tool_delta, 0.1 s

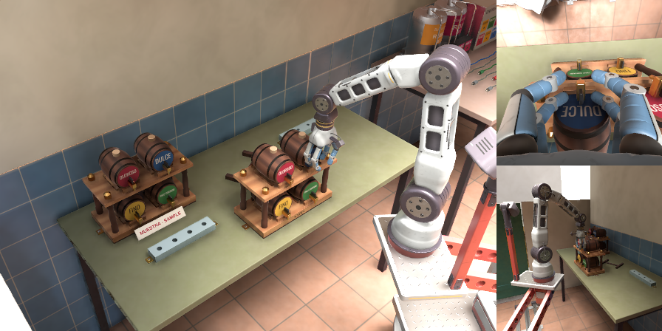R 255 1092 1376, 1 100 -1, -79 0 -61, 36, tips 19 -26 146, 18 26 147, -18 26 146, -18 -26 146. Base. Camera 1329, 0 63 78, 100 0 0

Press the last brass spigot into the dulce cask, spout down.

R511502483500500500519t500489500i500511500m500511500r500489500
